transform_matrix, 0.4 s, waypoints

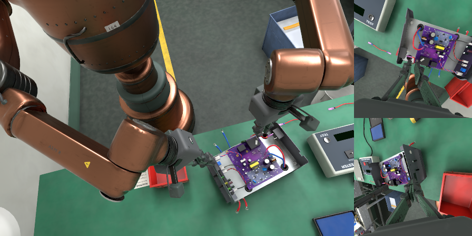R 630 234 142, 2 47 -88, 21 -87 -45, 0. L 575 407 124, 1 0 -100, 24 -97 0, 12. Camera 771 214 713, -46 -6 -89, 20 96 -17
right matrix: 0.977 0.211 0.019 0.630 0.178 -0.866 0.468 0.234 0.115 -0.454 -0.884 0.142; gripper: 0.000
left matrix: 0.971 0.238 0.006 0.575 0.238 -0.971 0.004 0.407 0.007 -0.002 -1.000 0.124; gripper: 0.012

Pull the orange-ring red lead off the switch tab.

right matrix: 0.977 0.211 0.030 0.630 0.173 -0.867 0.466 0.244 0.124 -0.451 -0.884 0.122
left matrix: 0.971 0.238 0.003 0.577 0.238 -0.971 0.000 0.409 0.003 0.001 -1.000 0.108
